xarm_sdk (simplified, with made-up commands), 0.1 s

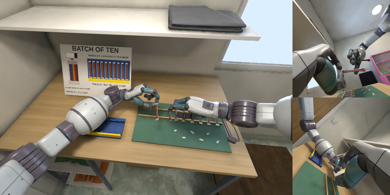R 588 -130 143, 38 59 -71, 12 74 67, 20, tips 22 29 152, 23 85 154, 8 54 92. L 655 -55 125, -35 -87 -35, -9 40 -91, 2, tips 24 -42 133, 27 -73 136, 9 -56 79. Base. Head 0 46. Camera 198 0 632, 70 0 -71, 0 -100 0
right.set_servo_cartesian([588.0, -130.4, 143.4, 136.9, 12.3, 159.7])
right.set_gripper_position(144)
right.move_thumb(21.7, 29.2, 152.4)
right.move_index(22.7, 85.2, 154.0)
right.move_middle(8.4, 54.2, 91.8)
left.set_servo_cartesian([654.8, -54.9, 125.2, -110.9, -12.5, 162.7])
left.set_gripper_position(13)
left.move_thumb(24.3, -42.3, 132.7)
left.move_index(26.8, -73.0, 135.5)
left.move_middle(8.7, -55.9, 78.6)
base.move(0.0, 0.0, 0.0)
head.move(-0.1, 45.7)

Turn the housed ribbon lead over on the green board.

right.set_servo_cartesian([591.2, -134.0, 144.3, 137.5, 12.1, 159.4])
right.set_gripper_position(14)
right.move_thumb(22.7, 46.2, 148.9)
right.move_index(25.3, 68.7, 149.9)
right.move_middle(8.4, 54.2, 89.2)
left.set_servo_cartesian([659.2, -52.9, 126.0, -110.5, -12.8, 162.7])
left.set_gripper_position(0)
left.move_thumb(24.0, -46.6, 131.3)
left.move_index(27.8, -66.9, 132.2)
left.move_middle(8.7, -56.1, 79.2)
base.move(-0.3, -0.2, 0.0)
